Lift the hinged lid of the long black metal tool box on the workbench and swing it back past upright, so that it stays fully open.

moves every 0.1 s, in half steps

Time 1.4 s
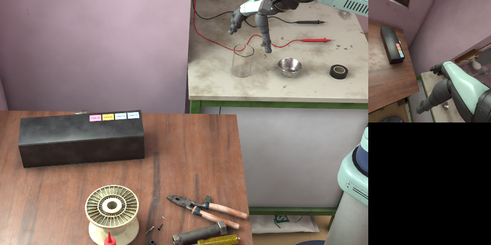C543 R550698539500600500428500569096t515488623i521606624m504606625r487607622l472604602e664661502

hold
Rm500498500
Ri498500500m500481499r500489501l500498501
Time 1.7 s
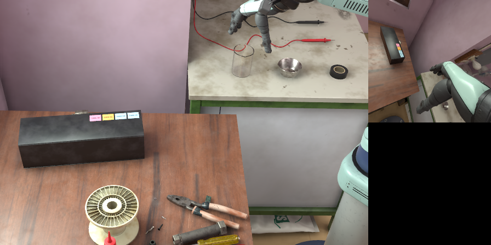C543 R550698539500600500428500569096t515488623i521606624m504605625r487606622l472604602e664661502

Ri496500500m500456485r500458494l502476507
Ri495500500m502444462r502436467l506446496
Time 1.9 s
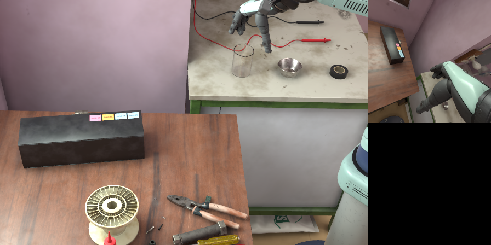C543 R550698539500600500428500569087t515488623i518605624m504574618r487579621l473591608e664661502

Rm502457456r503448447l507438468
Ri498500500m502481467r502476454l504461454
